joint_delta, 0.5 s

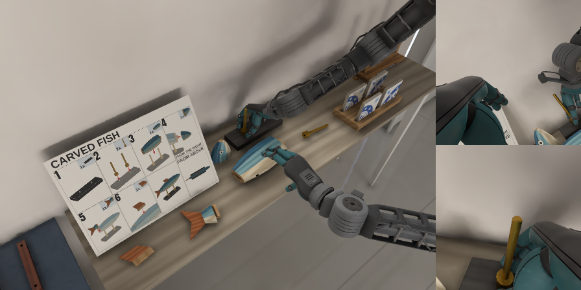R joints 11 24 -34 85 -17 -71 118, 558 -283 839, 40 13 -91, 33 -94 1, 31, tips 15 23 124, 24 70 126, 6 69 124, -10 40 63. L joints 4 13 -19 92 89 -42 -78, 522 11 981, 36 -61 -71, -34 62 -71, 96, tips 15 12 123, 21 -106 124, 4 -106 125, -13 -107 122. Torso joints 504. Base. Camera 761 550 1716, -9 -66 -75, -99 12 0

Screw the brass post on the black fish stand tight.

R551708383506819883132502t500500500i500500500m501506503r500500502 L499501501502500500500500 B500500500
